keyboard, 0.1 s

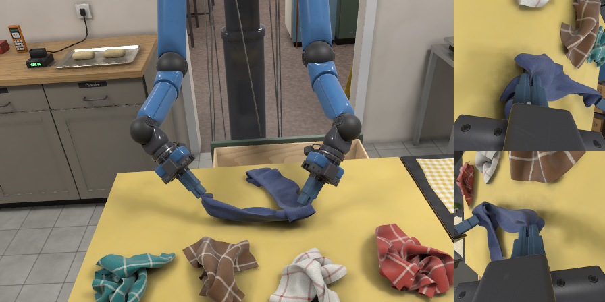R -121 667 848, 63 63 -45, -76 63 -17, 3. L 152 695 820, -55 65 -51, -77 -64 2, 4. Base. Camera 1547, -4 54 84, 100 7 0

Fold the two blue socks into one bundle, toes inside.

R> d2 f3 s3 x3 L> d2 f4 s5
